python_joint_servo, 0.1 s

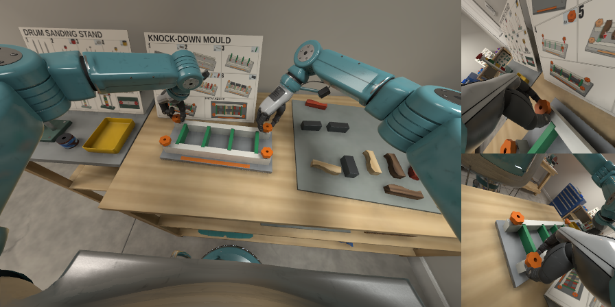R joints 93 18 -85 52 119 -86 -88, 560 -95 897, 1 -1 -100, -49 87 -1, 17, tips 15 24 124, 15 69 125, 7 44 73. L joints 103 27 -104 85 65 -102 130, 582 236 898, 0 0 -100, -30 -96 0, 16, tips 15 -24 124, 15 -68 125, 7 -43 72. Torso joints 247. Base. Camera 164 5 1289, 57 4 -82, 7 -100 0
right.servo_j([1.617, 0.320, -1.480, 0.916, 2.074, -1.493, -1.529])
right.gripper.move(0.017)
right.move_thumb(0.015, 0.024, 0.124)
right.move_index(0.015, 0.069, 0.125)
right.move_middle(0.007, 0.044, 0.073)
left.servo_j([1.797, 0.475, -1.813, 1.483, 1.142, -1.777, 2.268])
left.gripper.move(0.016)
left.move_thumb(0.015, -0.024, 0.124)
left.move_index(0.015, -0.068, 0.125)
left.move_middle(0.007, -0.043, 0.072)
torso.move(0.247)
base.move(0.000, 0.000, 0.000)

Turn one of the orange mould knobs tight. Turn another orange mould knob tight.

right.servo_j([1.617, 0.523, -1.528, 1.272, 1.993, -1.126, -0.997])
right.gripper.move(0.001)
right.move_thumb(0.018, 0.054, 0.114)
right.move_index(0.020, 0.038, 0.113)
right.move_middle(0.007, 0.044, 0.070)
left.servo_j([1.831, 0.634, -1.858, 1.713, 0.985, -1.531, 1.929])
left.gripper.move(0.000)
left.move_thumb(0.019, -0.057, 0.111)
left.move_index(0.020, -0.036, 0.112)
left.move_middle(0.007, -0.043, 0.069)
torso.move(0.248)
